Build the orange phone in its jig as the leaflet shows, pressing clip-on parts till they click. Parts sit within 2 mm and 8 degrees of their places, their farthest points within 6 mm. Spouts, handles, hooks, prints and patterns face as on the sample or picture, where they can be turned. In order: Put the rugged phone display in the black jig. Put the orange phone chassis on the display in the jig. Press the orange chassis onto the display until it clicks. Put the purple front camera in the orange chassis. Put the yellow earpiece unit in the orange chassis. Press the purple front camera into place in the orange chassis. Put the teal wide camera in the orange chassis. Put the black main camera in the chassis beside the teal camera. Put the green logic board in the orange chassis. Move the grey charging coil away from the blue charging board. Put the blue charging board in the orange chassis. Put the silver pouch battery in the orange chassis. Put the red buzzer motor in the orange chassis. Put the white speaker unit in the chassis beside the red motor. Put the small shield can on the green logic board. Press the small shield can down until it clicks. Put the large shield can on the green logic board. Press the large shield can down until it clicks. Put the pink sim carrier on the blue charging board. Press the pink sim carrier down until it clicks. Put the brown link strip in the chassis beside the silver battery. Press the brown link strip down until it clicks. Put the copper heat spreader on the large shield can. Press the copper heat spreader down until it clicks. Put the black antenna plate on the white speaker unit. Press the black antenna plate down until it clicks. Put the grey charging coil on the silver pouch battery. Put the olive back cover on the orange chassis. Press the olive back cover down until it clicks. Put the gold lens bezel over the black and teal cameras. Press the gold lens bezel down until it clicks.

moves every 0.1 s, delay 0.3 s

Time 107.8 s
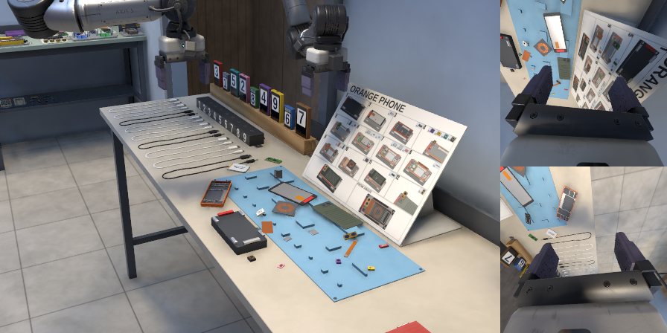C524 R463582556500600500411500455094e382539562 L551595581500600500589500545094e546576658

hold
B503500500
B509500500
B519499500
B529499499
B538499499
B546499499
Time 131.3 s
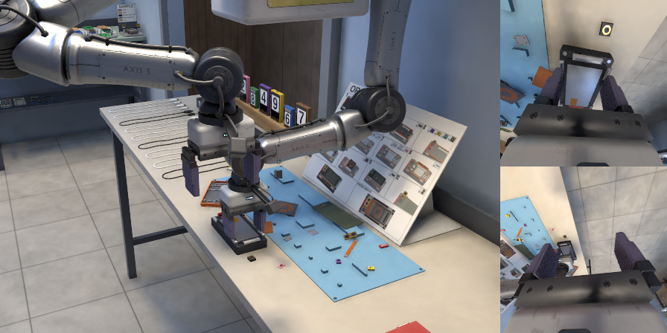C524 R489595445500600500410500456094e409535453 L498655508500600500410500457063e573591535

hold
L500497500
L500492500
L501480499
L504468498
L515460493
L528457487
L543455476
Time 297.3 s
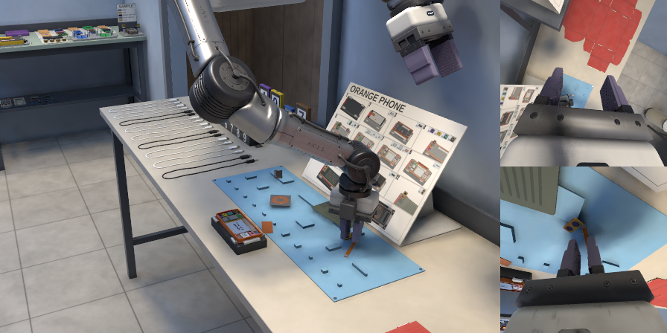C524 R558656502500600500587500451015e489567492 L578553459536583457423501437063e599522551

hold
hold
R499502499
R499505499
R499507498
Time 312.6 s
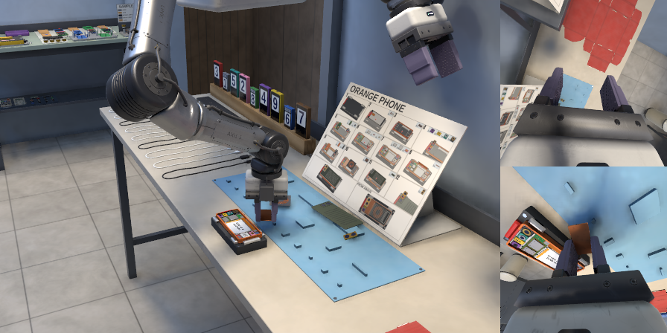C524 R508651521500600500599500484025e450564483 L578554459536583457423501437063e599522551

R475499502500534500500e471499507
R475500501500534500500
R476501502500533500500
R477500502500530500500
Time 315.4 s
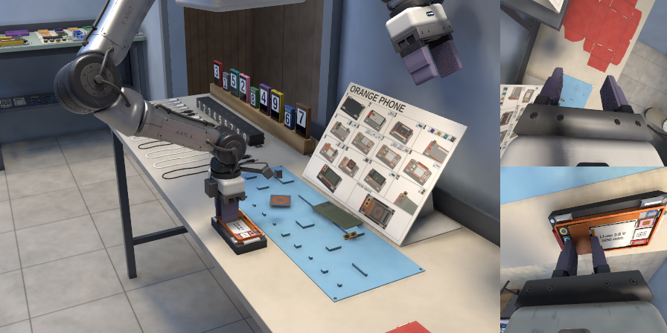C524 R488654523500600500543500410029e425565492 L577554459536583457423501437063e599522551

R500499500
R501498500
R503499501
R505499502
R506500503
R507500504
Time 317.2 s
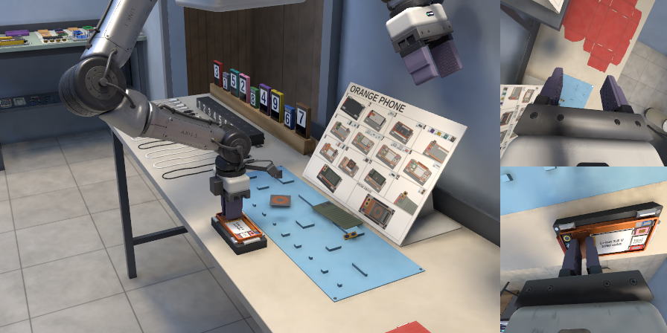C524 R491653524500600500543500410000e427566493 L577554459536583457423501437063e599522551

R500501500
R500504500
R500506500
R500507500
R500509500
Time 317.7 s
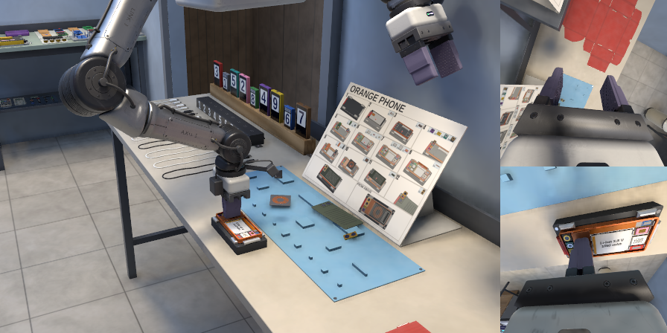C524 R491654524500600500543500410000e427566493 L577554459536583457423501437063e599522551

R500509500
hold
R500509500
hold
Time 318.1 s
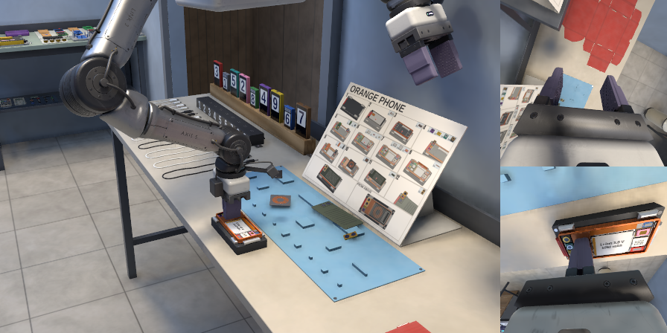C524 R491654524500600500543500410000e427566493 L577554459536583457423501437063e599522551

hold
R500507500
R500505500
R500501500
R500496501
R502491505500499500500
R505488511500495500533
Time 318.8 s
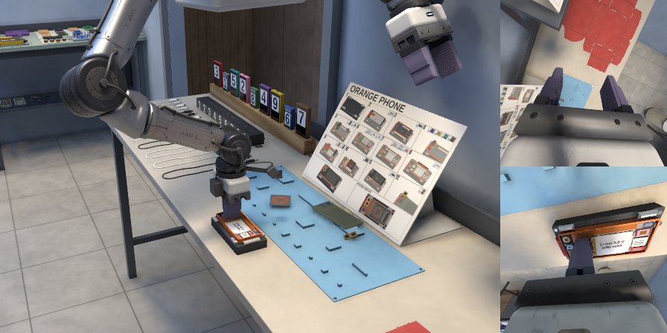C524 R491654524500600500543500410000e427567493 L578554459536583457423501437063e599522551

R512489527500488500500
R518491544500482500500e526518508
R523495556500477500500e536525514
R526497560500475500500e542528520
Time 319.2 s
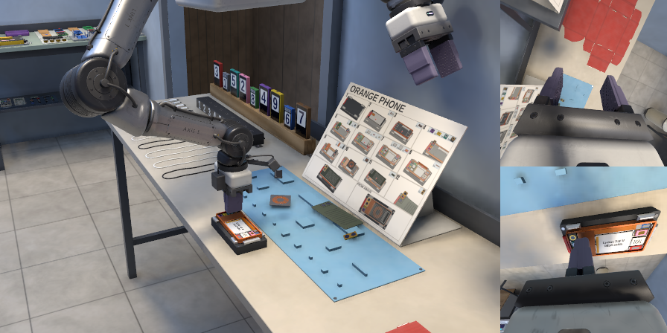C524 R493650530500600500551500414002e429568493 L577553459536583457423501437063e599522551

R526499562500474500500e546528525
R526502562500474500500
R526505562500474500500
R526508561500474500500
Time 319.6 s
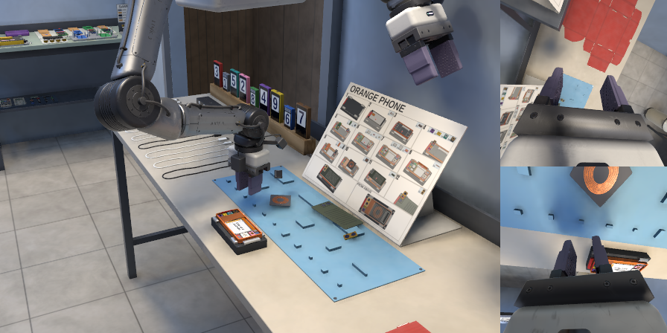C524 R504648554500600500578500437033e446579501 L577553459536583457423501437063e599522551

R525509560500475500500
R523509556500477500500
R519508546500481500500
R514507534500486500500
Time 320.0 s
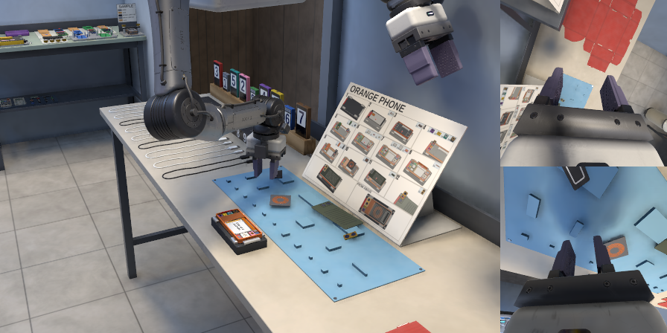C524 R516651580500600500596500471033e468588516 L578554459536583457423501437063e599522551

R508504520501491500500
R503502510501496500500
hold
R501500501500500500500
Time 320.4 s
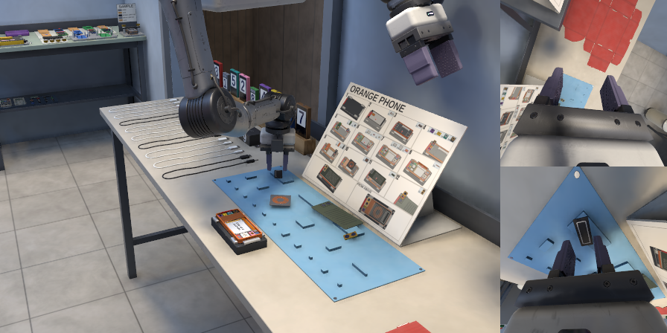C524 R523654596500600500600500493033e480590528 L578554459536583457423501437063e599522551

hold
R500500499
Re503499497
hold
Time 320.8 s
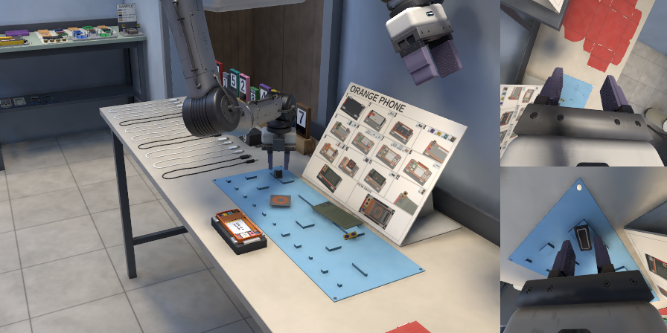C524 R523654596500600500600500493033e481590529 L578554459536583457423501437063e599522551

hold
R500502501
R500505500
R500508500
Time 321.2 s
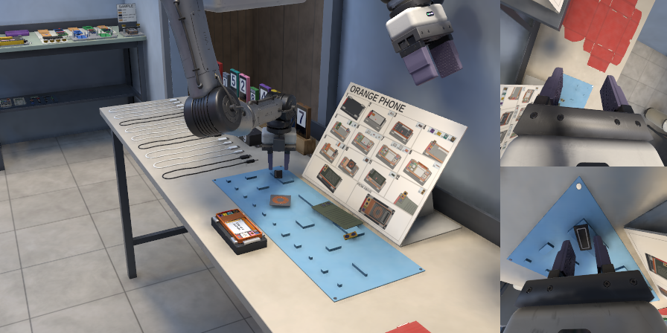C524 R523654596500600500600500493033e481590528 L578554459536583457423501437063e599522551

R500509500
R500509501
R500508501
R500505500
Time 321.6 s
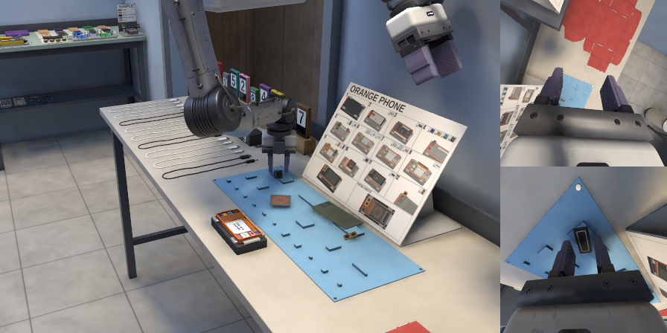C524 R523657596500600500600500493033e481590529 L578554459536583457423501437063e599522551

R500503500
hold
hold
R500500500500500500487
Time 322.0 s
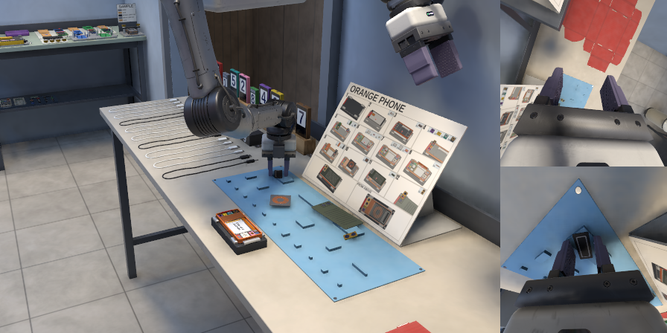C524 R523660596500600500600500493033e481591530 L577554459536583457423501437063e599522551

hold
hold
hold
hold
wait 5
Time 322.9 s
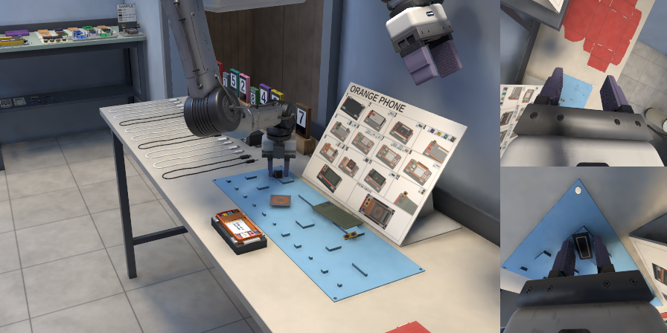C524 R523660596500600500600500493024e481591530 L577554459536583457423501437063e599522551

hold
R500500500500500500497
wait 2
R500498500
R500495499
R499490495500501500500
R497486488500504500500
R493484470500510500500
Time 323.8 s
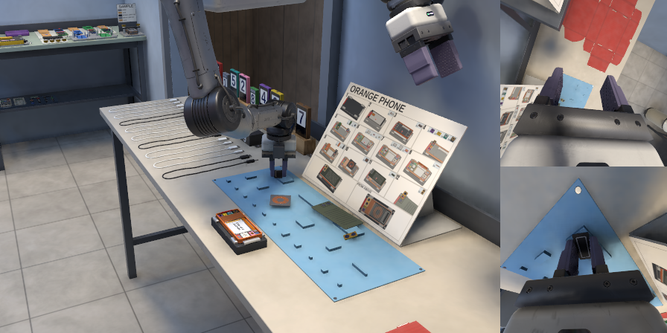C524 R523659596500600500600500493022e481591529 L577554459536583457423501437063e599522551

R490483453500515500500
R486485440500519500500 L500500499
R485488436500522500500
R485493434500523500500
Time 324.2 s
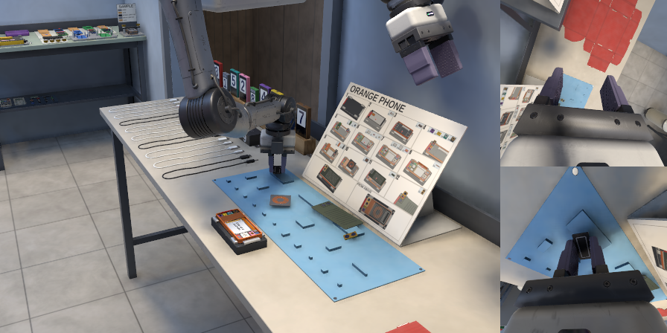C524 R520652584500600500598500480022e474589519 L578554459536583457423501437063e599522551

R485496433500522500500
R485499433500522501500e463475465
R485500433500522501500
R486500434499522500500
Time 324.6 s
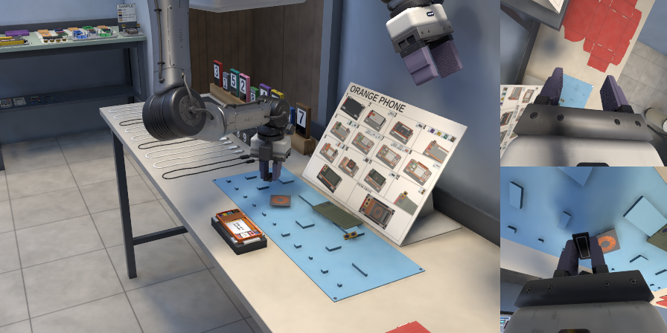C524 R513648557500600500587500450022e456581502 L578554459536583457423501437063e599522551

R485500435499522500500
R485501437500521500500
R486502440500520500500
R489503450500516500500
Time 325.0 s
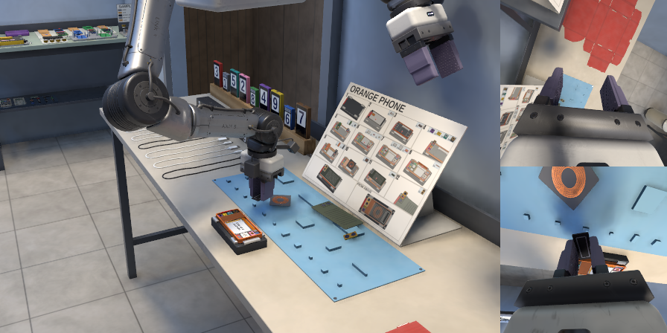C524 R507648532500600500569500428022e441570491 L578554459536583457423501437063e599522551

R492505463500512500500
R496506478499507500500
R498507490499504500500
R499506497
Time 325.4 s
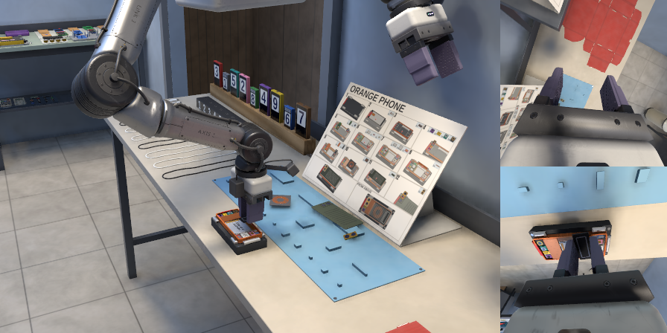C524 R501649509500600500547500412022e433563487 L578554459536583457423501437063e599522551

R500505500
hold
hold
R500500500
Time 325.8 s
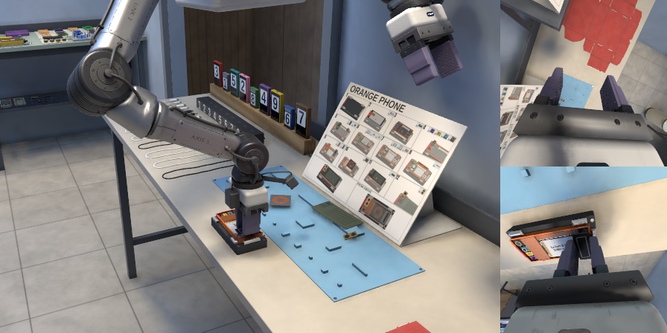C524 R500652505500600500542500409022e433563487 L578554459536583457423501437063e599522551

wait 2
R500501500
R500502500
R500503500
R500504501
hold
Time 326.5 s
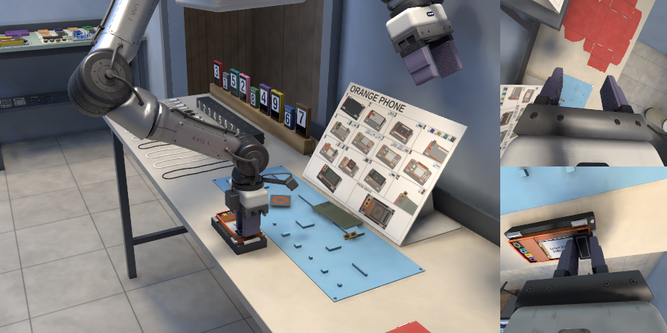C524 R500653505500600500543500409022e433563487 L578554459536583457423501437063e599522551

R500501500
hold
R500500500501500500504
R500500500
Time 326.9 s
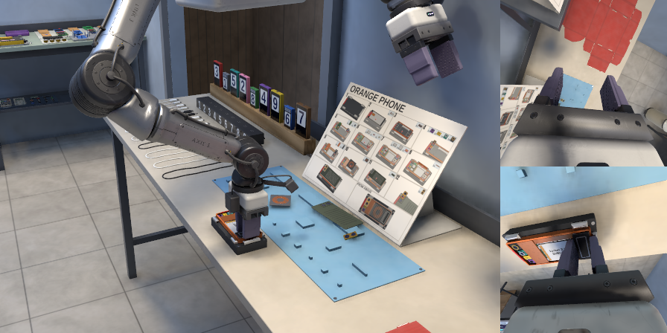C524 R500654505500600500543500410022e433564488 L578554459536583457423501437063e599522551

hold
hold
hold
hold
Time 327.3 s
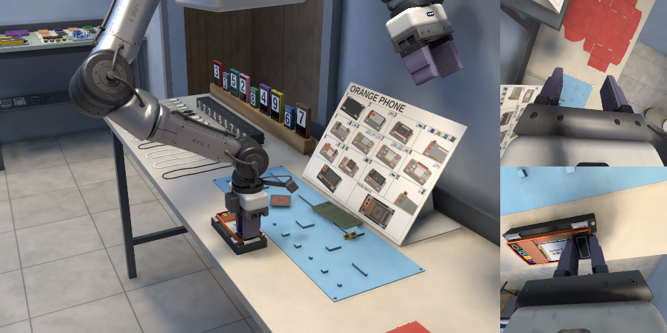C524 R500654505500600501543501410026e433564487 L578554459536583457423501437063e599522551

R500499500
R500498500
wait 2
R500500500500500499474
hold
